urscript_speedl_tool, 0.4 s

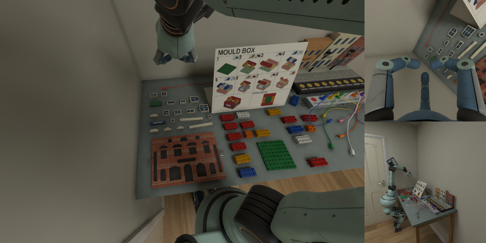R -24 225 368, -9 80 60, 10 60 -79, 23, tips 0 -20 133, 17 10 132, -17 10 132. Base. Camera 552, 0 87 50, 100 0 0

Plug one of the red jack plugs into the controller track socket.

speedl(in_tool([-0.022, 0.002, 0.135, -0.22, 0.00, 0.00]), a=5)
rq_move(213)
set_thumb([0.000, 0.000, 0.000])
set_index([0.000, 0.000, 0.000])
set_middle([0.000, 0.000, 0.000])
set_base([0.000, 0.000, 0.000])
